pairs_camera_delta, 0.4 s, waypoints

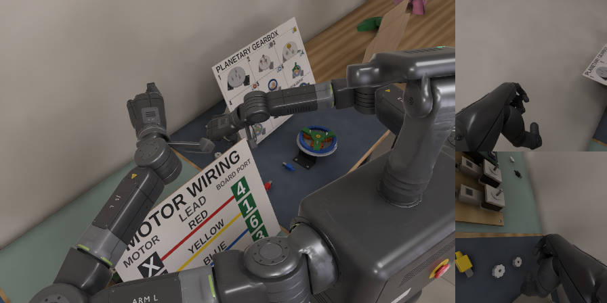R -24 -20 1279, 0 44 90, -100 2 -1, 21, tips 17 21 107, 17 72 108, 6 44 74, -10 40 66, -21 39 60. L -177 -91 946, -26 -3 96, 10 99 6, 29, tips 16 -16 107, 16 -77 107, 6 -43 74, -10 -40 66, -22 -39 59. Base. Camera 958, 0 -70 -72

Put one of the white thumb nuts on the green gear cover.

R: position x=-6 y=+34 z=+37 rotation rx=+0.0 ry=-0.8 rz=-0.7 grip=-1 thumb thumb_x=+0 thumb_y=+0 thumb_z=+0 middle middle_x=+0 middle_y=+0 middle_z=+0 ring ring_x=+0 ring_y=+0 ring_z=-1 little little_x=+0 little_y=+0 little_z=+0 | L: position x=+1 y=+0 z=+0 grip=+1 thumb thumb_x=+0 thumb_y=+0 thumb_z=+0 index index_x=+0 index_y=+0 index_z=+0 middle middle_x=+0 middle_y=+0 middle_z=+0 ring ring_x=+0 ring_y=+0 ring_z=-1 little little_x=+0 little_y=+0 little_z=+0 | base forward=+0 left=+0 turn_left=+0.0
